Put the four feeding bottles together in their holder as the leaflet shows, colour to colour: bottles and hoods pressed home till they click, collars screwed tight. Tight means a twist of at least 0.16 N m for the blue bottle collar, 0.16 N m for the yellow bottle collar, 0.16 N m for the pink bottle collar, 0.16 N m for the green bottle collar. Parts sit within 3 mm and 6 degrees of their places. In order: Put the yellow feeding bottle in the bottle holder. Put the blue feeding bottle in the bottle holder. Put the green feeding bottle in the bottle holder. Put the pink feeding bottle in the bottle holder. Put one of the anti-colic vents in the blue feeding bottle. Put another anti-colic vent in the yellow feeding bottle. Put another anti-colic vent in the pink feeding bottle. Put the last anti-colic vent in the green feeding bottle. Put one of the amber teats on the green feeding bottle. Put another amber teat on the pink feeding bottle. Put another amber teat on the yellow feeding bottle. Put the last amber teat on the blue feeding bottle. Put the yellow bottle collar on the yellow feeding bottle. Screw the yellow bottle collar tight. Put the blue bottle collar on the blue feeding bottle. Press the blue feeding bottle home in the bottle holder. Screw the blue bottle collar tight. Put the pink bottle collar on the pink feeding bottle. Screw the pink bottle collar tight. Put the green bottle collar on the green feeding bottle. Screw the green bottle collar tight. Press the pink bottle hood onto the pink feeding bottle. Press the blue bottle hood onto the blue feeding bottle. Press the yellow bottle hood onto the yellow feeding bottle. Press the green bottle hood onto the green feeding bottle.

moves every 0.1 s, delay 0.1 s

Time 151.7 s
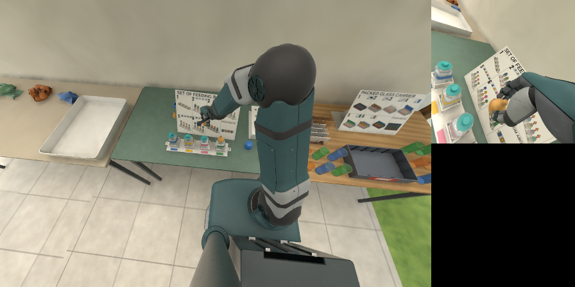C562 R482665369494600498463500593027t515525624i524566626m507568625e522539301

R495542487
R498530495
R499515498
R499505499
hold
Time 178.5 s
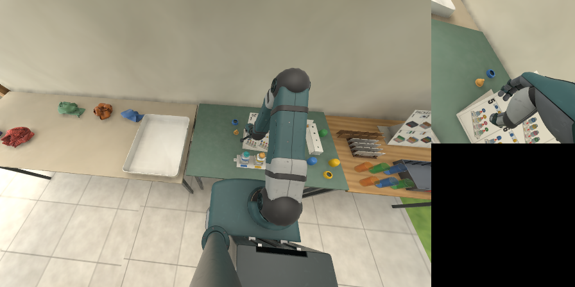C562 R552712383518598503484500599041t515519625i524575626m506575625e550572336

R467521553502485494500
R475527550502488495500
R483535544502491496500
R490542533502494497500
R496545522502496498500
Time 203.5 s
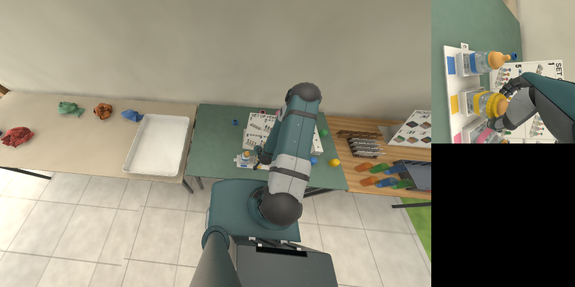C562 R575725347550586503464518591059t515510625i524584626m506584626e567586338

R500501500t500504500i500496500m500495500
R501501500500503502500
R503500501497515511500i500496500m500495500
R505499503495530521500t500504500i500499500m500495500
R506499503497542526500t500499500m500499500
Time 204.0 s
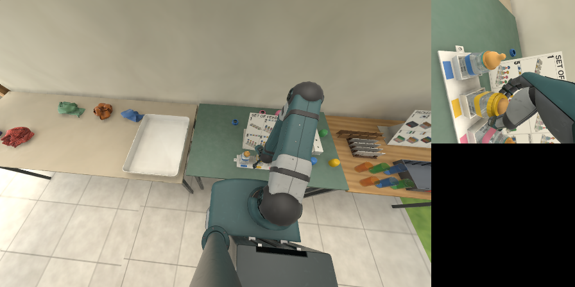C562 R575725347541591494476517596053t515513625i524581626m506580626e568584337

R507499501500549527500t501503499i500498499m500499499
R507499499504552526500
R506500498509553524500m500497500
R505501496514553522500m500497500
R505502494517551520500
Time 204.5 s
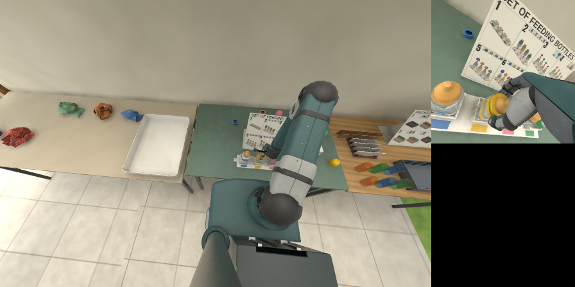C562 R576725348483598491555517582051t515514624i524580625m506580625e575580333

R503502492521545518500
R501503492522538515500t500501500m500498499
R500503494515523509500m500499500
R500502497504506502500t500499500i500501500m500501500
R499500502491486494500t500496500i500504500m500503500
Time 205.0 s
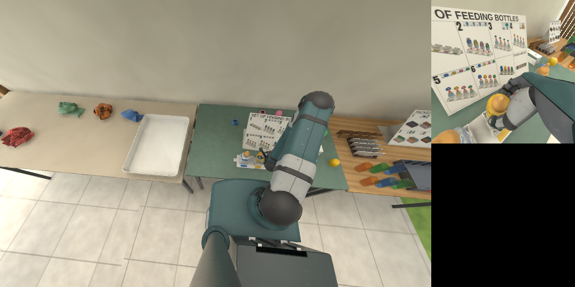C562 R576725347466586537590518540051t515514624i524580625m506581625e580591335

R499498505481470488500
R498497507478458483500
R496497507480451481500
R495498505485448479500
R494499503489447477500
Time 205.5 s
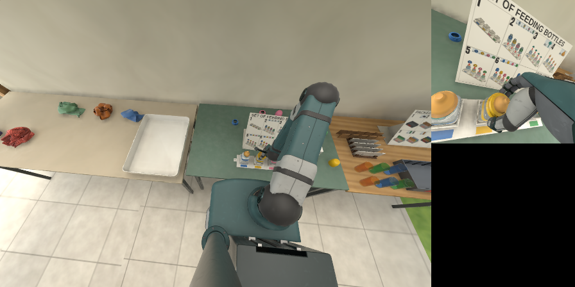C562 R576725348484598490553517583058t515511624i524584625m506584625e576582333

R493500501493448475500
R493500500497449474500
R493501497501454473500
R494502496504462475500t500506500i500494500m500495500
R496502498504477484500
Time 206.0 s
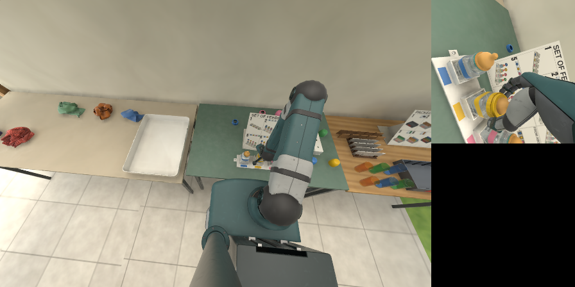C562 R575725347542591494475517595058t515511624i524583625m506584625e569582336

R499501500502494495500t500506500m500495500
R502501501498514510500t500499500i500501500m500495500
R505500503495531521500t500501500i499499500m500499500
R506499503497543527500t501503500i499498500
R507499501500549527500
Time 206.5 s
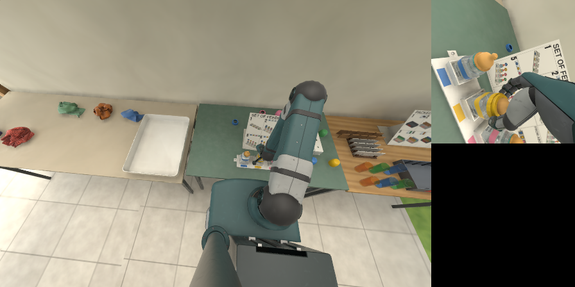C562 R575725348530594487489517598051t515514624i524580625m506580625e569583337

R507500500504552526500
R506500498508552524500
R505501495513552522500
R504502494518551520500
R503502493522546518500
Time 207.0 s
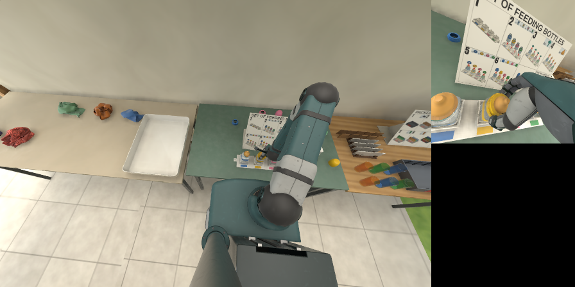C562 R576725348475597501568517572051t515515624i524580625m506581625e576582333

R502503492522538515500t501502500i500499500
R500503494515523509500t500501500m500499500
R500502498504506502500t500499500i500501500m500501500
R499500502491486494500t500497500i500503500m500503500
R499498505481470488500t500496500i500504500m500503500
